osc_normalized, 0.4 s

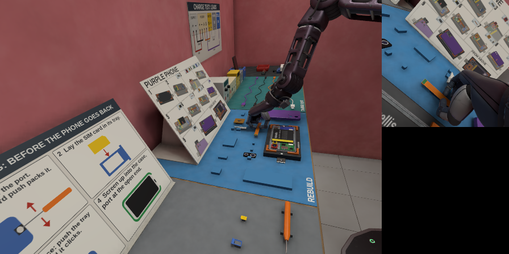R 243 -570 809, 0 0 -100, 50 -87 0, 2, tips 15 26 90, 16 45 92, 5 37 60, -8 34 54, -18 33 49. Base. Camera 828 -134 1201, -49 -75 -45, -79 60 -12

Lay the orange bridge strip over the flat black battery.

[0.000, -0.001, 0.102, 0.000, 0.000, 0.000, 1.00, -0.003, 0.008, 0.006, 0.000, 0.000, 0.000, 0.000, 0.000, -0.021, 0.000, 0.000, -0.007, -0.001, 0.000, -0.017, 0.000, 0.000, 0.000]
